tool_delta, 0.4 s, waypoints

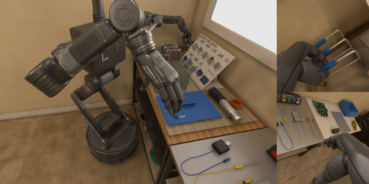R 70 291 313, -1 100 0, 78 0 -62, 96, tips 15 -12 123, 21 106 124, 4 106 125, -13 107 122, -28 104 102. L 476 575 1402, -2 100 -1, -98 -2 -21, 7, tips 15 -35 124, 24 -58 125, 7 -58 125, -10 -40 63, -21 -39 56. Base. Camera 719, 2 66 75, 100 -4 0

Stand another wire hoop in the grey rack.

R500500500 L500500479500500500493t501487496i499507498m499507497r500500496l500499497 B500500500
